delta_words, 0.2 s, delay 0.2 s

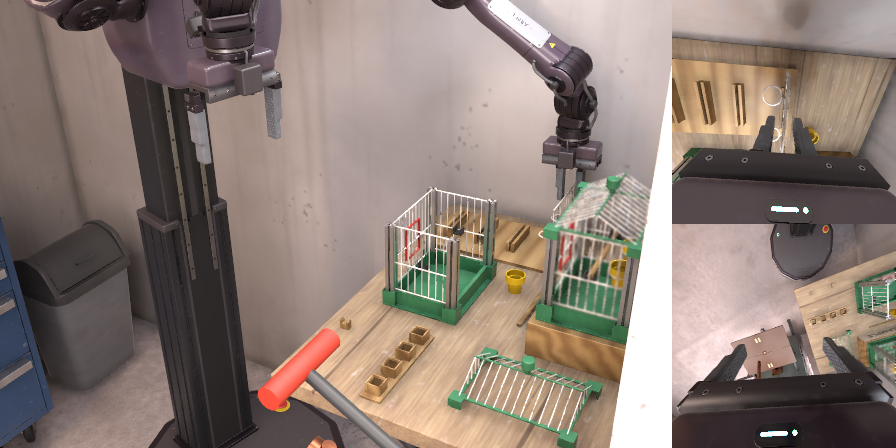R -150 385 988, 0 100 0, 73 0 68, 110. L 464 723 1467, 4 100 -2, 84 -4 -54, 26. Base. Camera 863, -2 47 88, 100 4 0

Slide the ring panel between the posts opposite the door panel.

R right 0 L right 1 down 15 tipaway 0 close 23 B500500500
